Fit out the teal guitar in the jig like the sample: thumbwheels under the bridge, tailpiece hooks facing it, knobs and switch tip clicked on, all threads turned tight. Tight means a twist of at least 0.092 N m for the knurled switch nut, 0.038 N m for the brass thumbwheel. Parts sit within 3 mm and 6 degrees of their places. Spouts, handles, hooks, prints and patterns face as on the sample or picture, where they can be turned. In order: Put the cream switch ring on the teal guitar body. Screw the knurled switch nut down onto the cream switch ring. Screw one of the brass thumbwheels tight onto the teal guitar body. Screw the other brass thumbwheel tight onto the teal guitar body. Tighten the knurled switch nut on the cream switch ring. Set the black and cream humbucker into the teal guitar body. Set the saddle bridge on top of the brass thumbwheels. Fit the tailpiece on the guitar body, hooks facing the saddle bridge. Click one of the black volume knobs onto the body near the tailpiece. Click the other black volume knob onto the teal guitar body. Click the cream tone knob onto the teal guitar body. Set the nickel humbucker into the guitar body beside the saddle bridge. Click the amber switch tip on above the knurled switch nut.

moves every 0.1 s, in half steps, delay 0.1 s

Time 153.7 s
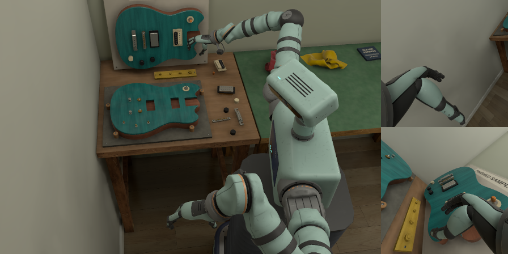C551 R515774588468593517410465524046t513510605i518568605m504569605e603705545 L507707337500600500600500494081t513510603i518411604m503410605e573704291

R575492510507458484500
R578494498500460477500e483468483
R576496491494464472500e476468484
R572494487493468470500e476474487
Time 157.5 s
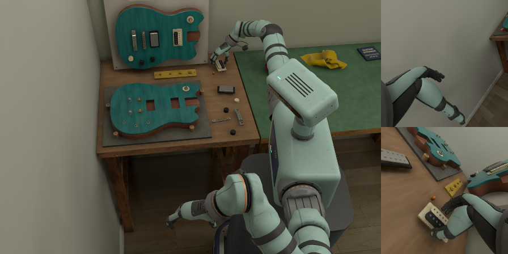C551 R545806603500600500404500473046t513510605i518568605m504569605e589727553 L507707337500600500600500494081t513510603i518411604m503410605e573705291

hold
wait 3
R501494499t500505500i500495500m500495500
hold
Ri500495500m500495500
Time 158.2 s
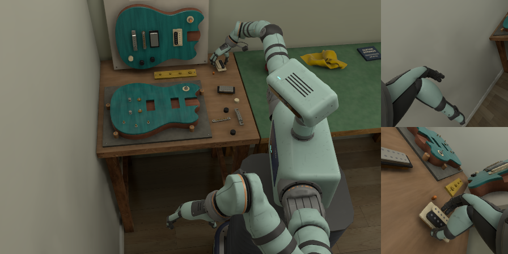C551 R545807603500600500404500473044t513511605i518567605m504568605e589727553 L507707337500600500600500494081t513510603i518411604m503410605e573705291

Rt500499500i500495500m500495500
R501498499t500499500i500495500m500495500
Ri499500500m500498500
Rt500509499i500497499
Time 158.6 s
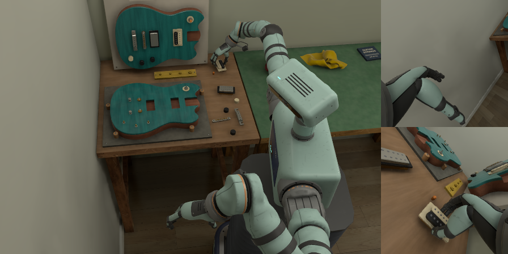C551 R545807602500600500404500473037t513512605i518561606m504561605e589727553 L507707337500600500600500494081t513510603i518411604m503410605e573705291

Ri500497499
Ri500495499m500498499
Rt501508499
R501498499t501509498i500495499m500497499
Rt501510498i500494499
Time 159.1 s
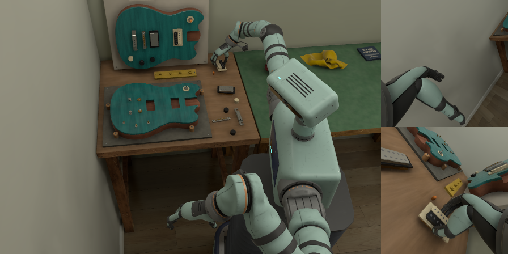C551 R545807603500600500404500473032t513516604i518560605m504561605e589727553 L507707337500600500600500494081t513510603i518411604m503410605e573705291

Rt501511498m500496499
hold
Rt501513498i499492499
hold
Rt501515497i500491498m500495499
R501496499t501517497i500489498m500494499
R503478494
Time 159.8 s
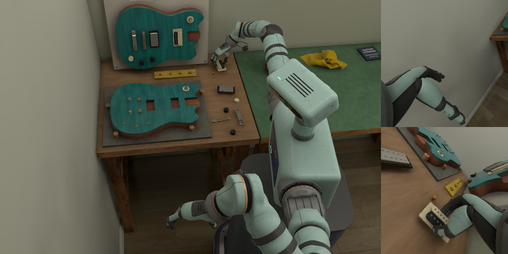C551 R545807602500600500404500473031t512517604i517559605m504561605e589727553 L507707337500600500600500494081t513510603i518411604m503410605e573705291

R503456486t502519496i499488497m500493499
R506436466t502519495i499487496m500492498
R508422446t502520495i499486496
R506416435t502521494i500485496m500491497
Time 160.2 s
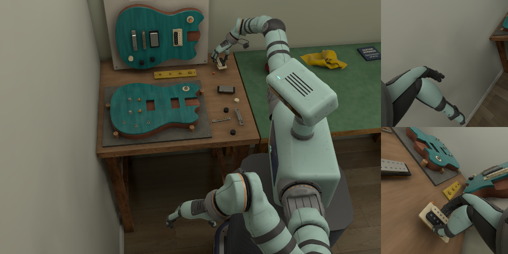C551 R545799599500600500404500473030t513517605i517559606m504561606e591717551 L506707338500600500600500494081t513510603i518411604m503410605e573704291

R500418432499498499500t502522494
R489434441499488499500t502524493i500484495
R474454452499474501500
R462470459499468501500
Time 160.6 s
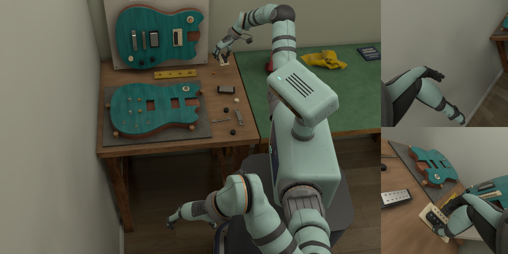C551 R545783585500600501405501470030t513517605i518559606m504561606e593698542 L507707337500600500600500494081t513510603i518411604m503410605e573704291

R453476462497464500500
R453480462497464500500
R453480462500464500500
R453478459501464501500
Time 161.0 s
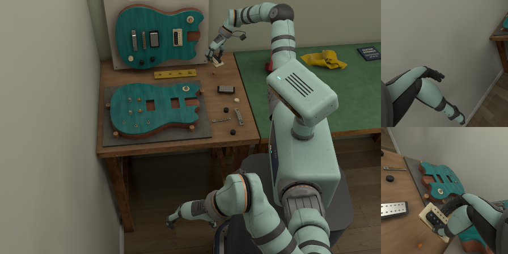C551 R535778577500600500416500446030t513517605i518559606m504561606e592699543 L506707337500600500600500494081t513510603i518411604m503410605e573704291

R455478458499466501500
R455480458499464501500
R453482459499464501500
R456482459500464500500
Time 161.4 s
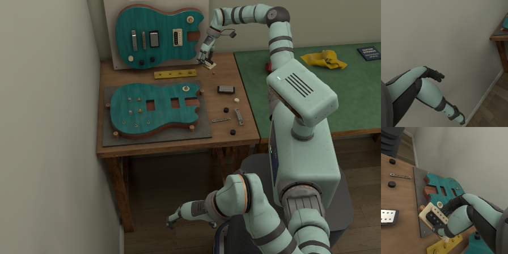C551 R524774568500600500434500425030t513517605i518559606m504561606e589704545 L507707337500600500600500494081t513510603i518411604m503410605e573705291

R458482458500466500500
R458480458500466503500
R459480456499464501500e463572517
R459482456500464500500
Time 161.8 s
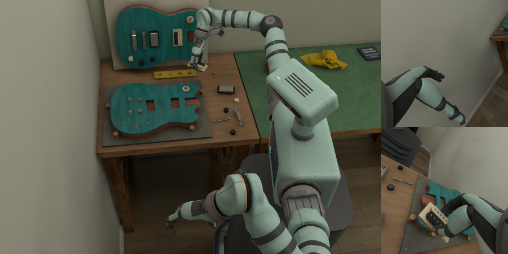C551 R514771559500600500457500410030t513517605i518559606m504561606e586718551 L506707337500600500600500494081t513510603i518411604m503410605e573705291

R458482455500464500500
R459482453500466500500
R459480451501464501500
R462480451501464501500
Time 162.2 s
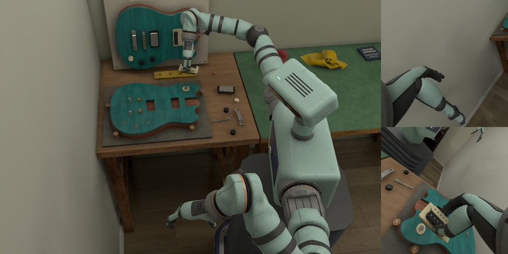C551 R504768549500600499483499401030t513517605i518559606m504561606e573729551 L506707337500600500600500494081t513510603i518411604m503410605e573705291

R463480449500464500500
R463480452500466500500
R463480452500466500500
R469482458500470500500
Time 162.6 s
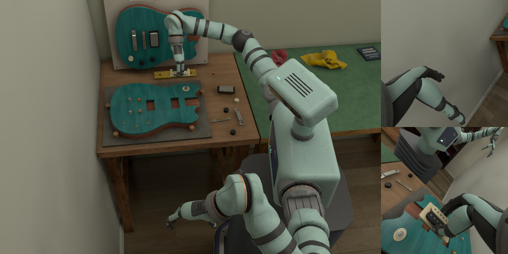C551 R495764539500600500511500401030t513517605i518559606m504561606e559731547 L506707337500600500600500494081t513510603i518411604m503410605e573705291

R477486466501478501500
R490490482500488503500
R500494494499496501500
hold
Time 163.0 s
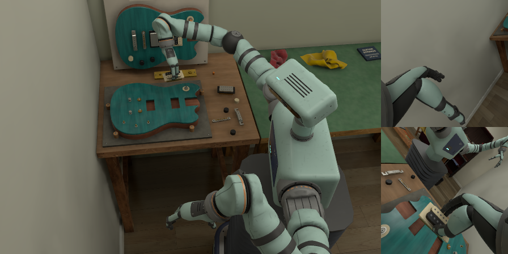C551 R489762531500600500528500404030t513517605i518559606m504561606e550729543 L506707337500600500600500494081t513510603i518411604m503410605e573705291

hold
hold
hold
R501498499
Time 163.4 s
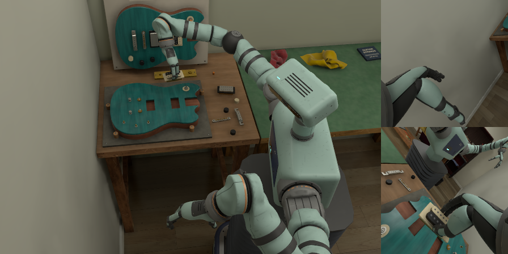C551 R489762532500600500528500404030t513517605i518559606m504561606e550729543 L507707337500600500600500494081t513510603i518411604m503410605e573705291

hold
R504498499
hold
hold
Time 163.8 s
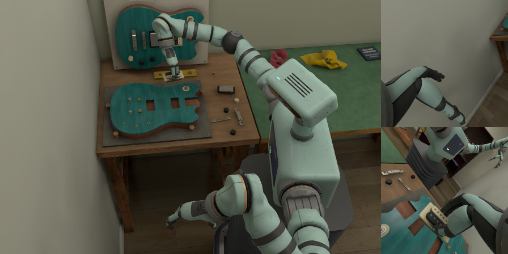C551 R489762532500600500528500404030t513517605i518559606m504561606e550729543 L506707337500600500600500494081t513510603i518411604m503410605e573705291

hold
R503502497500490500500
R504508496500478500500
R503510494500470500500
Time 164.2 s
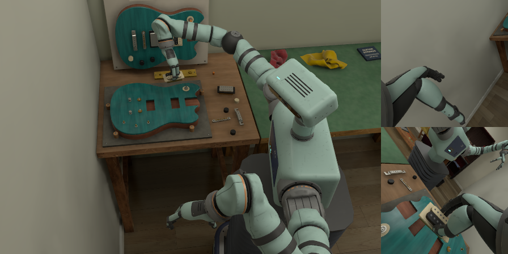C551 R489763531500600500533500406030t513517605i518559606m504561606e549729543 L507707337500600500600500494081t513510603i518411604m503410605e573705291

R501514493501466499500
R503516494501464499500
R506514494500464500500
R504514493501464501500
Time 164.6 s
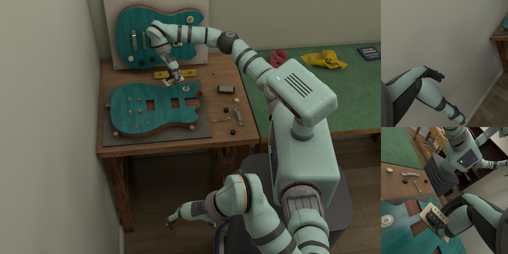C551 R489767530501600500557499418030t513517605i518559606m504561606e545727540 L506707337500600500600500494081t513510603i518411604m503410605e573705291

R504514493501464501500
R504514493500464500500
R504514493500464500500
R503516494500464500500e483484483
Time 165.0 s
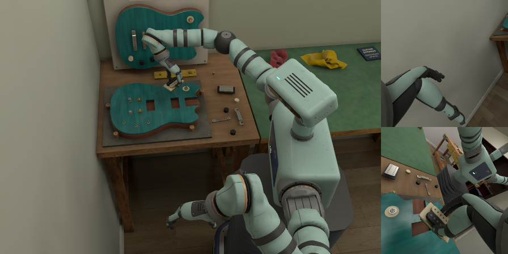C551 R489771529500600500577500437030t513517605i518559606m504561606e541725537 L507707337500600500600500494081t513510603i518411604m503410605e573705291

R503516494500464500500e482480482
R504514493500464500500
R504514493500464500500
R504514496501464501500
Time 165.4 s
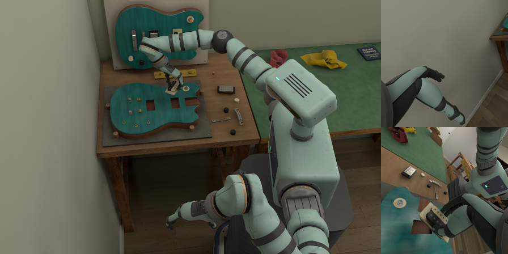C551 R490775528501600500592499461030t513517605i518559606m504561606e538722534 L506707337500600500600500494081t513510603i518411604m503410605e573705291

R504514496501464501500
R504516493500464500500
R503516494500464500500
R503520494500464500500
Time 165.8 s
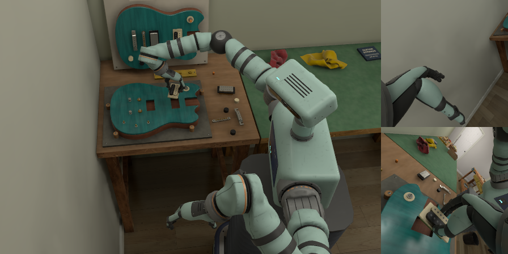C551 R490780527500600500599500488030t513517605i518559606m504561606e537721532 L506707337500600500600500494081t513510603i518411604m503410605e573705291

R504528496500466500500
R503544497500474500500
R503554497499482501500
R503534500499490501500
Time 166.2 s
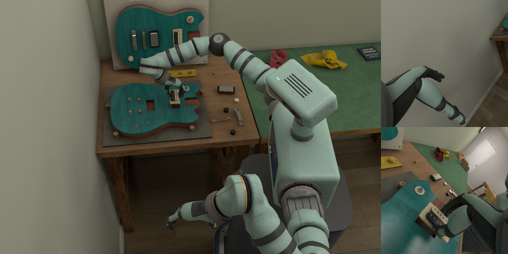C551 R490788526500600500599500511030t513517605i518559606m504561606e535723531 L507707337500600500600500494081t513510603i518411604m503410605e573705291

R504508501
hold
R503496500
hold
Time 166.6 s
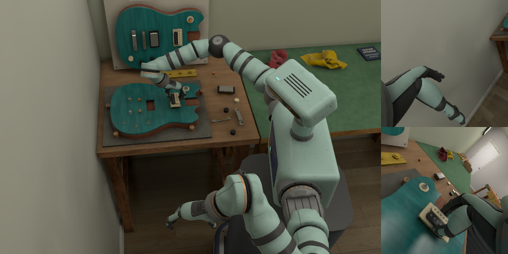C551 R490792526500600500599500514030t513517605i518559606m504561606e535726531 L506707337500600500600500494081t513510603i518411604m503410605e573705291

R501498501501500499500
R503498503
R503502503501498499500
R504506501
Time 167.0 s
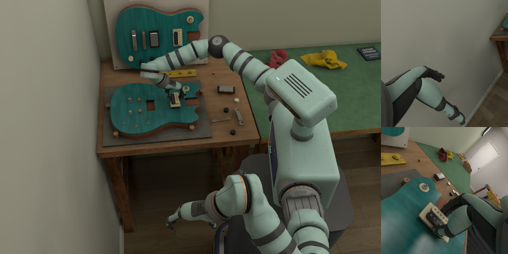C551 R490792526501600500599499514030t513517605i518559606m504561606e535726531 L506707337500600500600500494081t513510603i518411604m503410605e573705291

R503506500500500500500
R503506500
R503508500
R503510500t502524493i499483494m500490496
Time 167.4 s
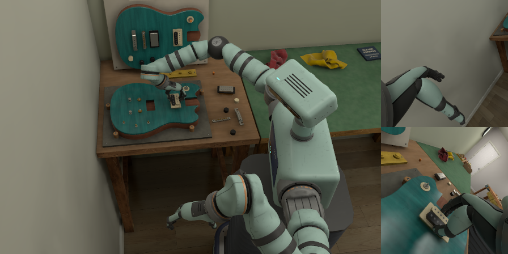C551 R490794526501600501599499514030t512517604i518559606m504561606e534727531 L507707337500600500600500494081t513510603i518411604m503410605e573705291

R501510501
R500510503
R501504501
hold
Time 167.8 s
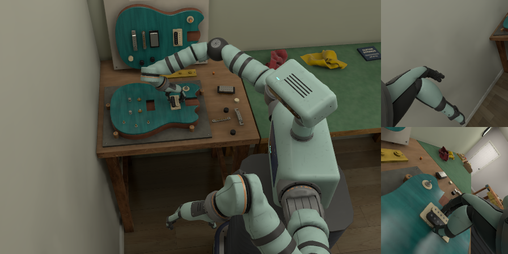C551 R490796526501600501599499514029t512518604i517559605m503559605e534728531 L506707337500600500600500494081t513510603i518411604m503410605e573705291

Rm500493498
hold
Rt502518496i500487497m500495499
Rt500506499i500495499m500498500
R501496501t500499500i500501500m500501500
R503494500t500499500m500501500
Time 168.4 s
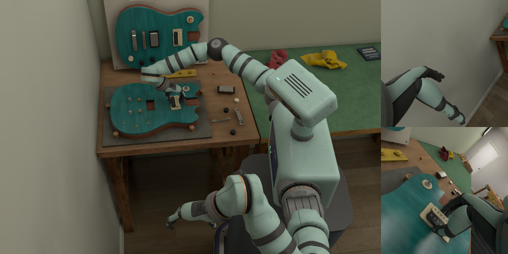C551 R490796526501600500599499514030t512517605i517560605m503560605e534728531 L506707337500600500600500494081t513510603i518411604m503410605e573705291

R503492500t500498500i500502500m500502500
R503480500t500498500i500502500m500502500
R503468500t500495500i500505500m500505500
R503458500t501497500m500504500
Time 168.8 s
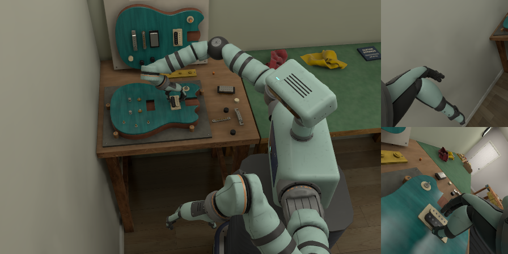C551 R490794526501600501599499514035t512514605i517562605m503562605e534727531 L506707337500600500600500494081t513510603i518411604m503410605e573705291

R503452500
R503446500t501500500i501501500
R503448500
R501466499
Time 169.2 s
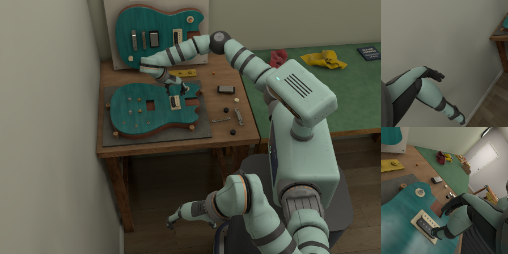C551 R490783526501600501599499514041t512512605i517566605m503566605e535721531 L506707337500600500600500494081t513510603i518411604m503410605e573705291

hold
R501496501
hold
hold
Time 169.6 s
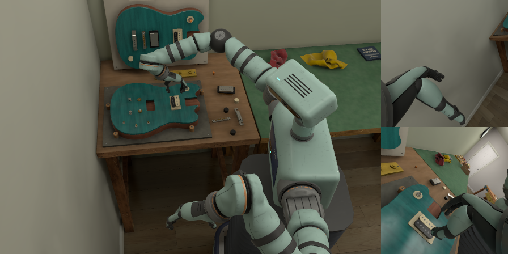C551 R490780526501600501599499514041t513512605i518566606m503566605e536718531 L506707337500600500600500494081t513510603i518411604m503410605e573705291

R503488500e499492496 L506488500e503488500
R503474500e499474490 L506474500e510472501
R504462499e499456484 L507462501e514454503
R504452499e497448483 L508452500e516444504
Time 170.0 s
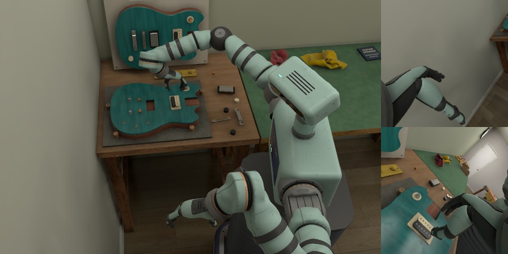C551 R490777526501600501599499514041t513512605i518566606m503566605e536715530 L507704337500600500600500494081t513510603i518411604m503410605e574702291

R503442500e499442482 L504444499e517436508
R503448500e497448483 L501448499e517438508
R501458501e497456486 L501456501e516444507
R500460500e497458486 L500460503e514448506
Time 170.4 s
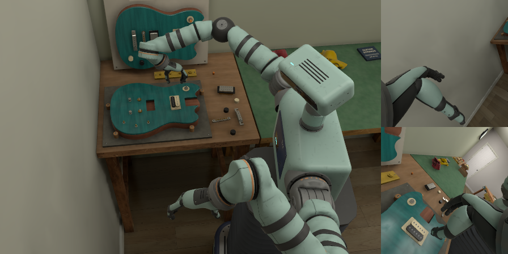C551 R491765526501600501599499514041t513512605i518566606m503566605e536703526 L507692337500600500600500494081t513510603i518411604m503410605e577689293

R501460501e499460487 L500460500e514450506
R503464500e499464490 L503464500e513454504
R503466500e499466490 L503464500e513454504
R503464500e497464489 L503462500e514450506
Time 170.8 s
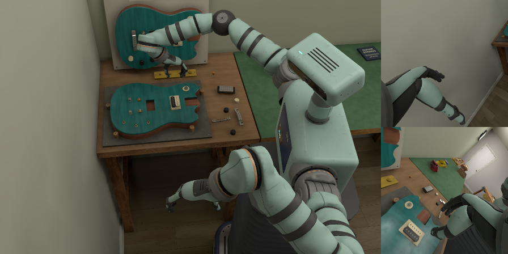C551 R491757526501600501599499514041t513512605i518566606m503566605e536694524 L507684337500600500600500494081t513510603i518411604m503410605e580678294

R503462500e497462489 L501462501e516446507
R500462500e496462487 L501462501e516444507
R501468501e494464489 L501468501e514448506
R503482500e494474492 L500480500e513460504
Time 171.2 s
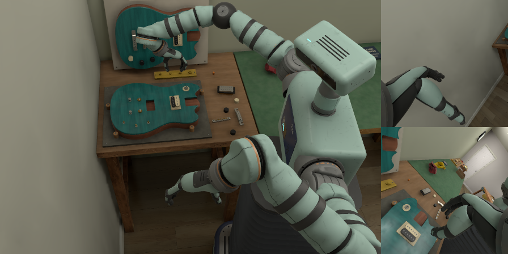C551 R490749526501600501599499514041t513512605i518566606m503566605e535685522 L507676337500600500600500494081t513510603i518411604m503410605e584666296

Le510478504
hold
hold
R501494501
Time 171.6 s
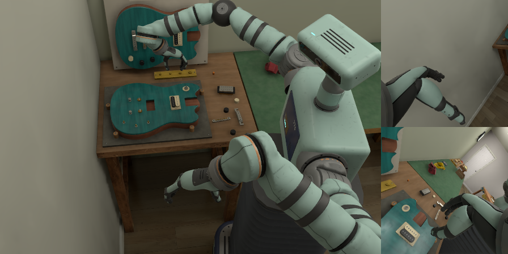C551 R490749526501600501599499514041t513512605i518566606m503566605e535682521 L506675337500600500600500494081t513510603i518411604m503410605e586660296

hold
B502501498
B509506490
B521513477
